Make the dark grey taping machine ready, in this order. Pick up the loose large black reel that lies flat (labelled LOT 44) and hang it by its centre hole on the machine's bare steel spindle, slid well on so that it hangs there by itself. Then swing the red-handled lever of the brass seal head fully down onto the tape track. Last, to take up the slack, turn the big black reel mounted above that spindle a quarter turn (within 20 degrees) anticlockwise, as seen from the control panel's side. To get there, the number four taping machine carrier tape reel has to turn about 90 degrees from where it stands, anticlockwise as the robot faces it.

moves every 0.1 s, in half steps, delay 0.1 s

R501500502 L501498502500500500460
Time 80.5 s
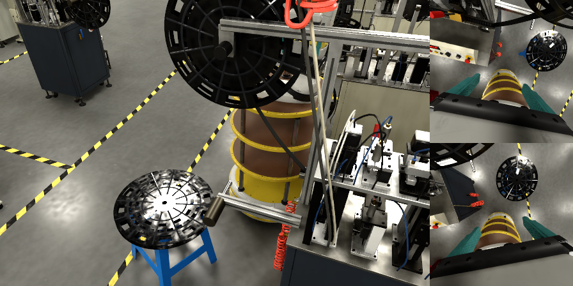C537 R507622582500600500408500538110e529580663 L578622552500600500408500538110e621580624

R499506504498502499500 L499502502500500500460
R494518507496504499500 L500508500498498499460
R486538513493506496500 L497520497494498498500
R476562518487510494500 L495530494492496500460
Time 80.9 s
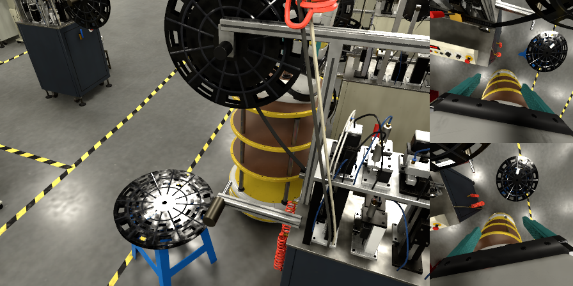C537 R506625582501600498408501540110e529580665 L578624551500600499407501538095e621580625

R468582524481514492500 L493542490490494499460
R465592527480516490500 L493552488488492499460
R463596527478518489500 L491558487486492498460
R463598527478518491500 L490558485486492498468
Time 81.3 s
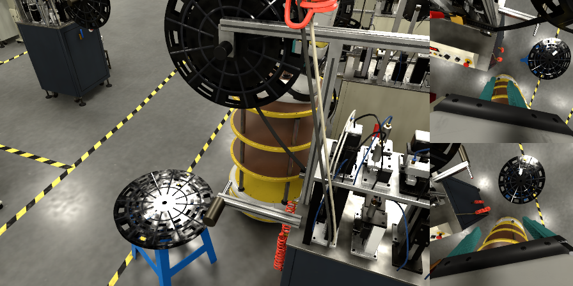C537 R497647587507598483415515550110e529579679 L576636548502600490405505532013e623580628

R463596527479518492500 L490558485486492498500
R461596526479518492500 L492558485486492498500
R461596526479518492500 L492558485486492498500
R461596528479516492500 L491558487486492498500
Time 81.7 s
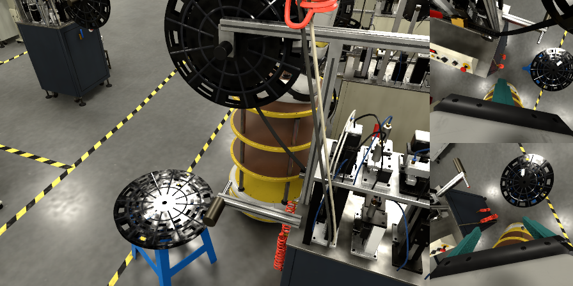C537 R489668593510594467424529558110e530579685 L574649544505598481404510525000e623579628

R461596526480516490500 L491558487484492499500
R463596527478518489500 L492558485484492499500
R463596527479518492500 L492556485486492498500
R461596526479516492500 L492558485486492498500
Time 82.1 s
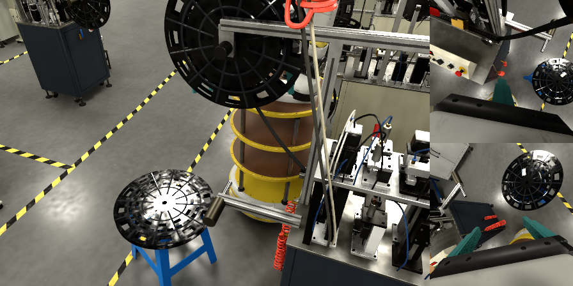C537 R480690598512586451434544561110e525580680 L572662541508595471403514518000e621580627

R461596526479516492500 L490558485486492498500
R461594528479518492500 L492558485486492498500
R461594528479518492500 L491558487486492498500
R459594526479518492500 L491558487486492498500
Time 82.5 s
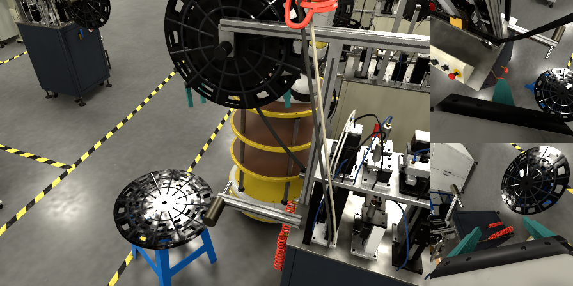C537 R472711604511577437446557561110e510585663 L569675537512592462402517510000e617580623

R457594525479518492500 L492558485486490498500
R459594527479518492500 L494556486486492498500
R459594527479518492500 L494556486486492498500
R459594526479518492500 L493558488486492498500
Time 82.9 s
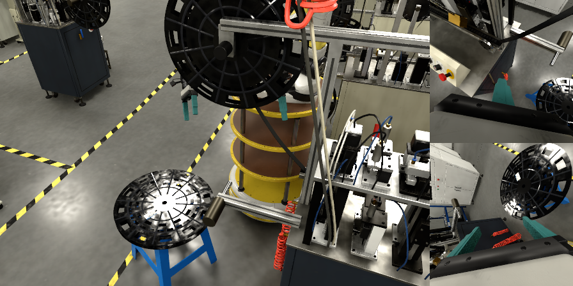C537 R464730609508568427457569559110e491598652 L567686534516588454402520503000e612582619

R459594527479518492500 L492558485486492498500
R461594528479518492500 L492556485486492498500
R461594528479518492500e411636513 L494556486486492498500
R461594528479518492500 L494558486485492500500
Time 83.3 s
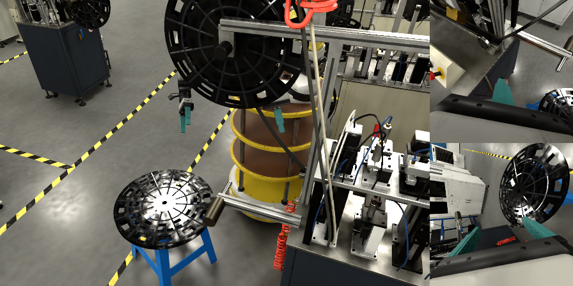C537 R453754616500553415471581551110e462633652 L565701530522581446403522493000e599586611

R461592526479516492500 L494558486485492500500
R459592527480516490500 L493556488486492498500
R459594527480518490500 L493556488486492498500
R459594527480518490500 L494558486486492498500
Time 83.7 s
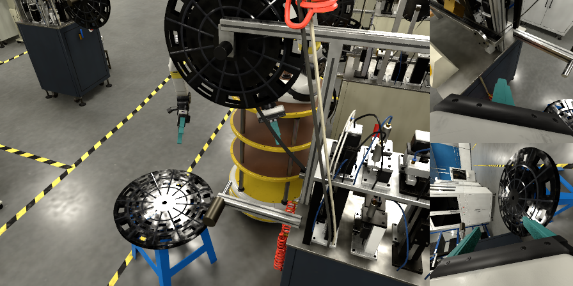C537 R444775622493540409483590541110e450662662 L563714527526575439404522485000e585593605

R459592527479518492500 L494558486486492498500
R458592529479518492500 L492556485486492498500
R458594529482518491500e510632551 L492556485486492498500
R459594527482518491500e521632548 L494556486486492498500
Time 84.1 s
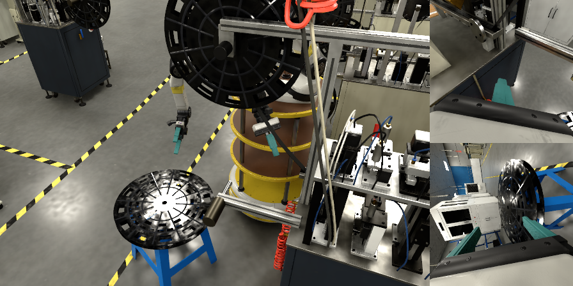C537 R434796628483526405494596528110e449692675 L561727523532568434405522477000e570604600

R461588526482518491500e532628547 L495552488488492499500
R461582526484518491500 L495542490490494499500
R469564520487514494500 L496530493492496500500
R480540513491508495500 L499520496496498501500
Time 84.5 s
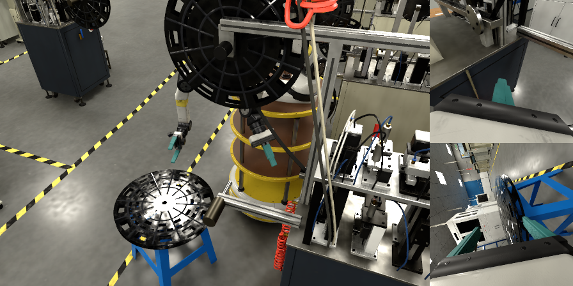C537 R426814633474515405502599515110e458717685 L559736521536562430407521470000e560615597

R490520507497504497500 L501510498
hold
hold
hold
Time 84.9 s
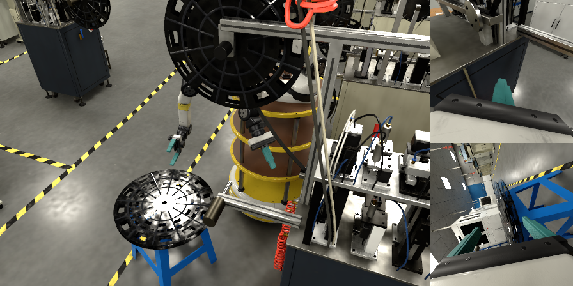C537 R425816634472514405504599513110e460721686 L559738520536562430407520470000e559616597

L504498501498500499500
hold
R502496501
hold
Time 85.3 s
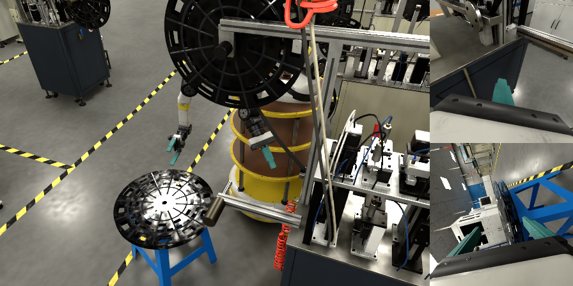C537 R425816634472514405504599513110e460721686 L559738520536561430407521470000e558616597

hold
R501498498
R498504491
R495514480
R491532460
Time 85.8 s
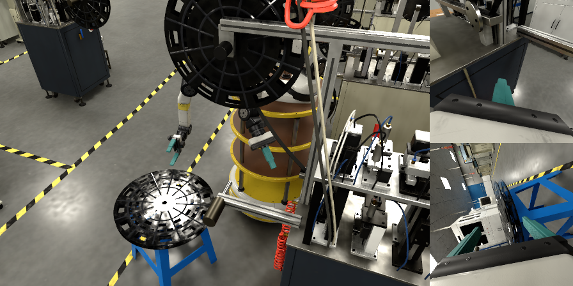C537 R424817633472514405504599513110e460723685 L559738520536561430407521470000e558616597

R486544442
R482542428
R479530423
R477514420
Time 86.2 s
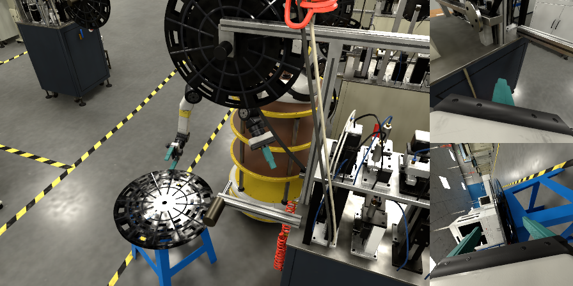C537 R421826619473514405504599513110e467734678 L559738520536561430407521470000e559616597

R479500423
R481494430
R483492439500502500460
R488494457500502500460
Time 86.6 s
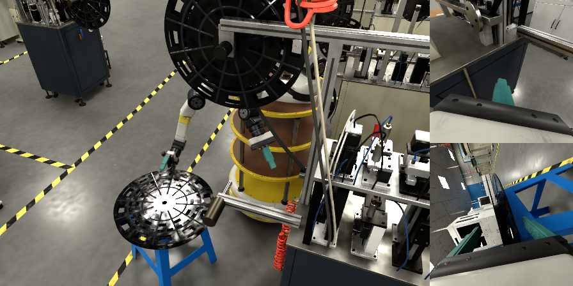C537 R417827605473514405504599513110e469736672 L559738520536561430407521470000e558616597

R495494476500502500460
R499496489
R501496496500500500460e503504488
R502496501499498502460
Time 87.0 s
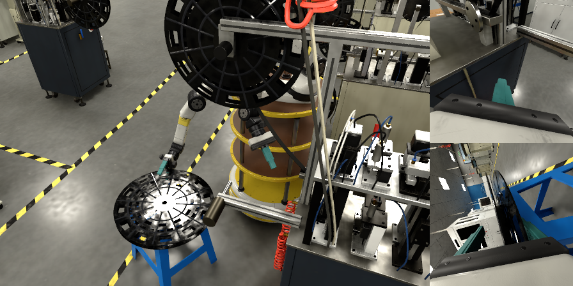C537 R414826598471514405504599513070e469737668 L559738520536561430407521470000e559616597

R500496500499500502460
R500498500500500500460
R500496500502500501460
R502496501502500501460
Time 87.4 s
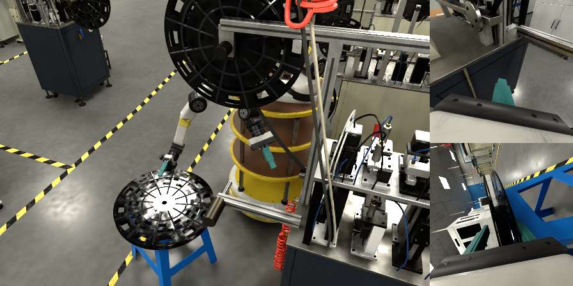C537 R414826598472513405504599512053e470738667 L559738520536561430407521470000e559616597

R504502501502500499490
R503504503507500498490
R501504502509498498490
R501508502513498500490
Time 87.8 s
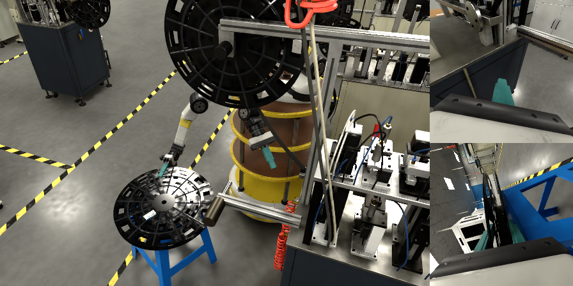C537 R415825598471508405504600508035e472740668 L559738520536561430407521470000e559616597

R500508500515498500490
R494498498515496500490
R488484497516492503500
R482460491517482505500
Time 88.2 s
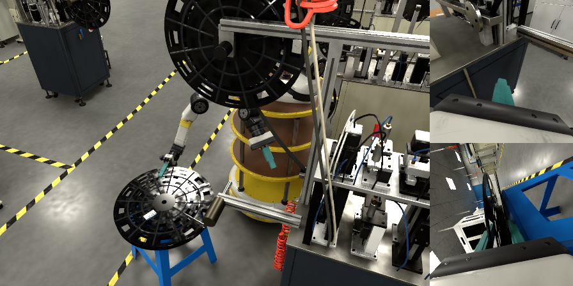C537 R414824598471507404503600507034e472740668 L559738520536561430407521470000e558616597

R481436488514474508500
R489416488514468510500
R497400489511464512500
R508396488506466514500
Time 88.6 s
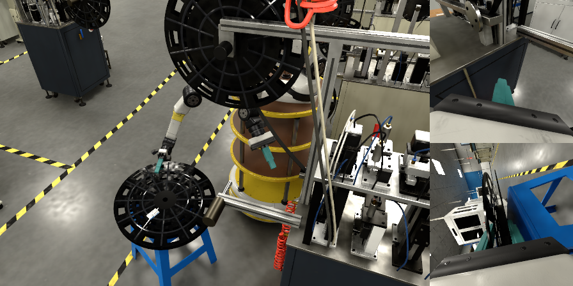C537 R411810596490518402493598519034e458717663 L559738520536561430407521470000e559616597

R519398485499466512500e475426470
R528402483495468509500e486440469
R535410481496468507500
R541416481497470510500
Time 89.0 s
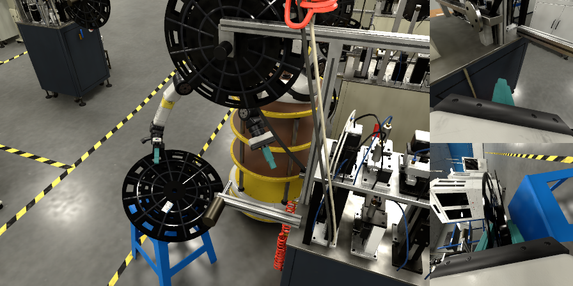C537 R414794594512528405477594525034e453700657 L559738520536561430407521470000e559616597

R546420478498470508500
R551426475498468508500
R555428475496466505500
R560430472496466505500
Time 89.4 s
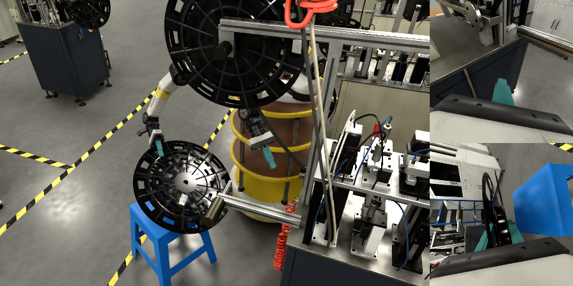C537 R424777590534539414458588523034e454678645 L559738520536561430407521470000e559616597

R563432470496468505500e518456453
R564434467496468507500
R566436465496468507500
R567436463496468505500
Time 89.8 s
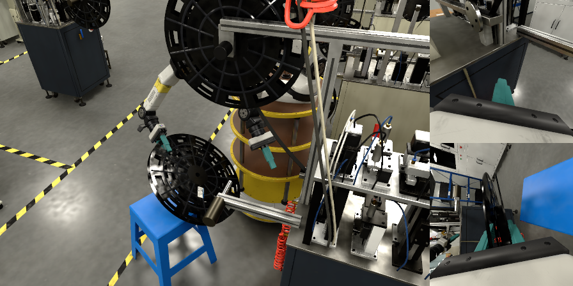C537 R435766585548546426445582515034e458666635 L559738520536561430407521470000e559616597

R569438462494466505500
R569438462494466507500
R568438461493468508500
R566436459492468506500e540462462
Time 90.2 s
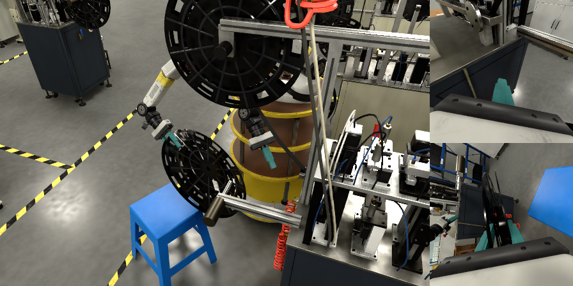C537 R451753576561555443432573497034e469648623 L559738520537561430407521470000e559616597

R567436457492468506500
R565436455491468508500
R562434453489470509500
R560432453487470509500
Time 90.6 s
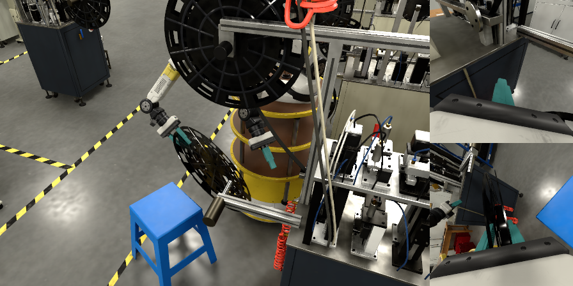C537 R464741567566561457426563476034e481636616 L559738520536561430407521470000e559616597

R558432450485470508500
R557430448485470508500e540476478
R554430445485470508500
R550428442483472510500
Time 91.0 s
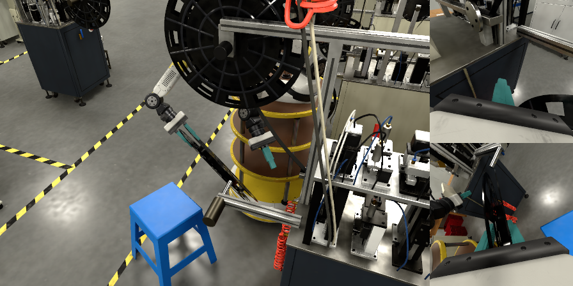C537 R475729557568566467427552455034e489628613 L559738520537561430407521470000e559616597

R548428441481472509500
R548428437477474508500
R544430434477474508500
R542428429476474505500
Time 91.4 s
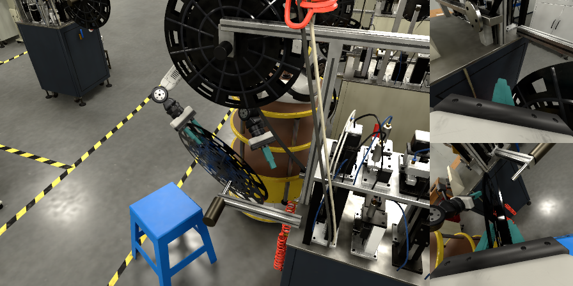C537 R485715544566570472435536433034e498621611 L559738520536561430407521470000e558616597

R542430427476474505500
R540432420472476504500e512524474
R539436418472478502500
R535444423475480499500
